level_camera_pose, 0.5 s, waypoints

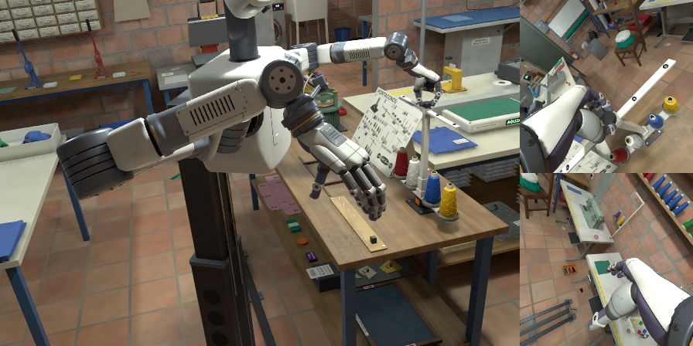R 105 414 717, 0 100 -1, 83 0 -56, 96, tips 15 -12 123, 21 106 124, 4 106 125, -13 107 122, -28 104 102. L 514 566 1593, 0 100 0, -100 0 2, 21, tips 16 -29 124, 23 -64 125, 6 -65 125, -10 -40 61, -21 -39 55. Base. Camera 976, -4 44 90, 100 10 0
R526604429500600499583500444096t500500500i500500500m500500500r500500500l500500500 L629642648500600500400500502021t500500500i500500500m500500500r500500500l500500500 B500500500

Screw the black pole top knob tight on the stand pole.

R526604429500600500583500444096 L629642648499600500441500580006t499484495i499508497m500506498r500499496l500499497
